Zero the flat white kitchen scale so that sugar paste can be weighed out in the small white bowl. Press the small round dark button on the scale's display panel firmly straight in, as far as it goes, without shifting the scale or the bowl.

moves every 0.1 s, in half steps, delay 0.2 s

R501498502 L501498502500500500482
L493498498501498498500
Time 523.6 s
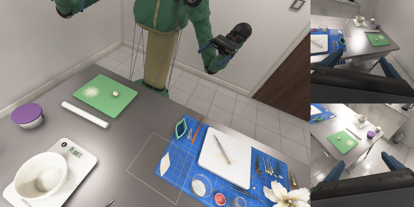C548 R405575453508559420414463465110e343624573 L574593411428542446439499580110e637669515

L480498489505496496463
L457498473508494493500
L431502456511494488482
L413504444513492486500e511458390
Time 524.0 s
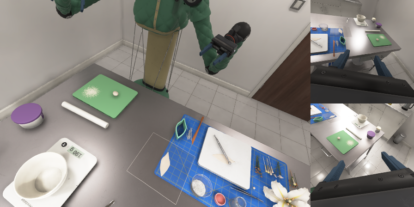C548 R405575453508559420414463465110e343624573 L569593408430546445437497578073e639667510

L408504442513490488482e500458381
R499496504 L408502442513490488500e491454378
L410502443513490488482e483452378
L408504442513490488500e468452378
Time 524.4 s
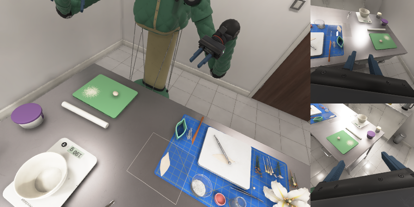C548 R405575453508559420414463464110e343624572 L551595396438557446432496574037e640658487

L408506444513492488481e455458382
L408506444513492486500e439462386
L410506443513490488500e427466394
L410508443513490488500e415470402
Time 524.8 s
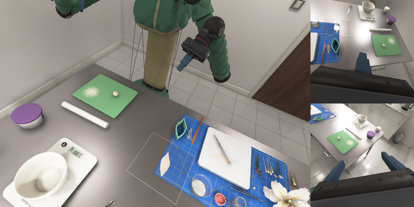C548 R405575453508559420414463465110e343624573 L532597383448568449427496569000e632649463

R501498504 L411508445513492488500e407474411
L406508444513492488500e408468413
L406510444513490488500e428446413
L408512444513490488500e447428413
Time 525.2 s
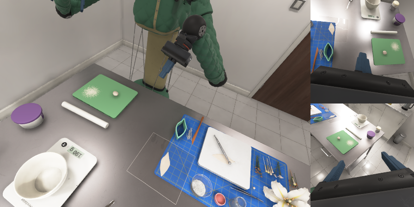C548 R405575453508559420414463465110e343624573 L513600370458577453423496563000e615642444

L412512442513490488500e439432420
L413514444513492488500e429436427
L411516445513492488500e418442434
L413516444513492488500e419436438
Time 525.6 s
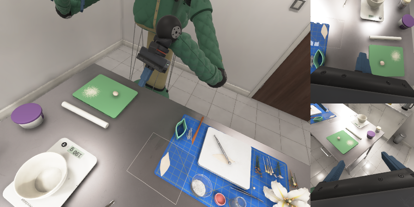C548 R405575453508559420414463465110e343624573 L494603358469585459418498557000e603628427

L413520444513490488500e409442446
L411520445512492490500e398458457
L411524445508494493500e392476471
L408526444e392484480
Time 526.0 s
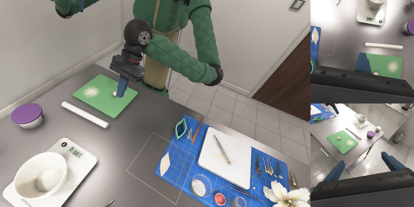C548 R405575453508559420414463465110e343624573 L476608345479591465414500552000e587617416

L411526445e398486486
L411532445e397486491
L412534442e396482493
L420536448
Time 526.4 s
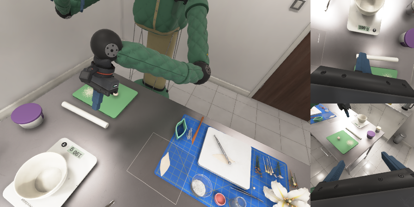C548 R405575453508559420414463465110e343624573 L457614333481592467414501551000e566613413

L428536454
L449530467
L467520479
L485510490
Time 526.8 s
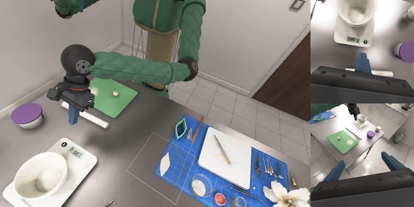C548 R405575453508559420414464465110e343624573 L442622323481592467414501551000e551609412

hold
hold
hold
hold
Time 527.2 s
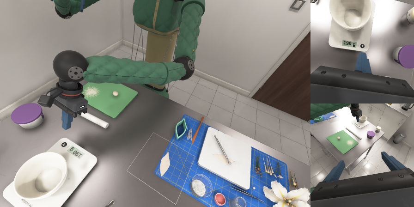C548 R405575453508559420414463465110e343624573 L440624322481592466414501551000e549609412

hold
L503494503
L505494503
hold
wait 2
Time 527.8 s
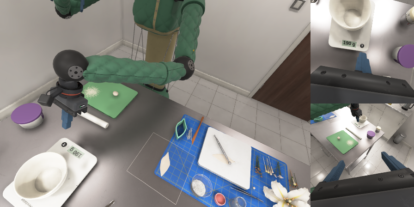C548 R405575453508559420414464464110e343624573 L440623322481592466414500551000e549609412

L495508489
L486520475
L481536464
L480544462
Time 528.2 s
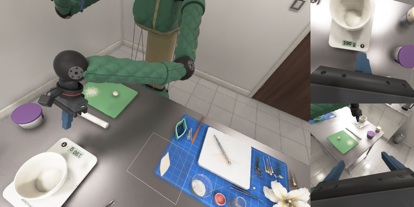C548 R405575453508559420414463465110e343624573 L439625320481592467414500551000e547608412

L487548470
L494542485
L500534494
L502524499
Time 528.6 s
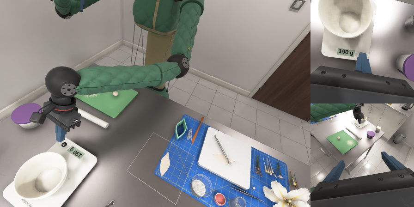C548 R405575453508559420414464464110e343624573 L435635313481592467414500551000e541607413

L502518501
L503518503e475506507
L502514501e476506509
L502514501
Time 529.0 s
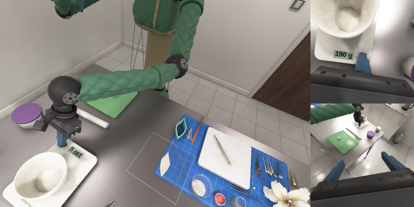C548 R405575453508559420414463465110e343624573 L435640313481592467414500551000e540609414

L502514501
hold
hold
L502496501
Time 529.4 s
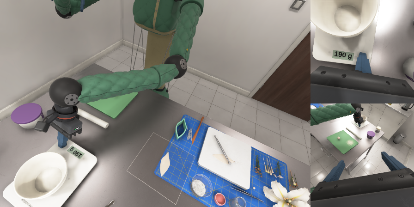C548 R405575454508559419414463465110e343624573 L435641313480592466414500551000e540610414

L503476503502500499540
L504446505500500500540
L507422510499500502540
L516408525499500502540
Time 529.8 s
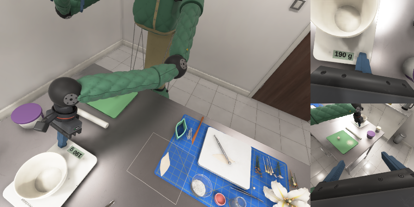C548 R405575453508559420414464464110e343624572 L435639313481592467414500551000e541608413

L526406538497500503540
L531412549495500504540e530502495
L534426552495500504540e533508499
L528448546495500504500e525510501
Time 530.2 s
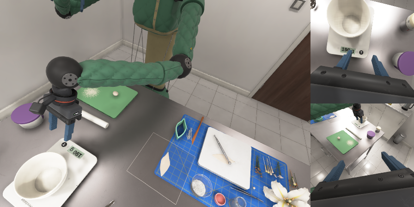C548 R405575453508559419414463464110e343624573 L438620318479591464414500551081e549607411

L523464535
L512484519
L506492507500500500500
hold
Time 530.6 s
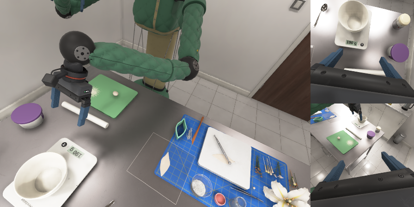C548 R405575453508559420414464465110e343624573 L443611327477589461414500551110e555608411

hold
hold
hold
hold
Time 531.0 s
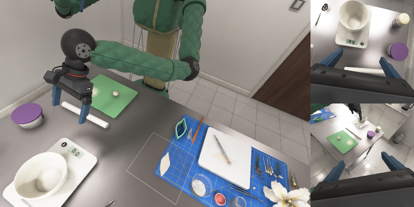C548 R405575453508559420414464464110e343624573 L443611327477589461414500551110e555608411

hold
L502498501
hold
hold
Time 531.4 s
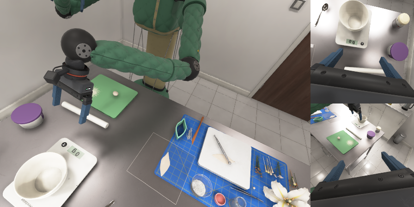C548 R405575453508559420414463464110e343624573 L443611327477589461414500551110e555608411

hold
hold
hold
hold
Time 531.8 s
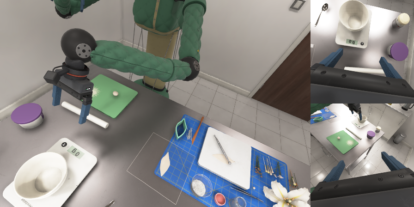C548 R405575453508559420414464465110e343624573 L443611327477589461414500551110e555609411

done
